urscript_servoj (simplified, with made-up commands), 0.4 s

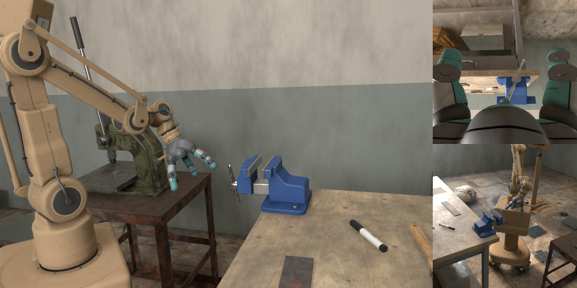R joints -21 -3 127 -27 80 11, 425 51 989, 33 -35 -88, 93 27 24, 133, tips 0 -78 120, 68 39 120, -67 39 120. Torso joints 25. Camera 76 -1002 1361, 37 89 -25, 91 -40 -7
servoj([-0.3710, -0.0520, 2.2250, -0.4660, 1.3919, 0.1892])
rq_move(0)
set_thumb([0.000, -0.078, 0.120])
set_index([0.068, 0.039, 0.120])
set_middle([-0.067, 0.039, 0.120])
set_torso([0.025])

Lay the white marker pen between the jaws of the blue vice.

servoj([-0.1938, -0.0324, 2.0389, -0.4692, 1.3814, 0.1670])
rq_move(53)
set_thumb([0.000, -0.061, 0.120])
set_index([0.053, 0.031, 0.120])
set_middle([-0.054, 0.031, 0.120])
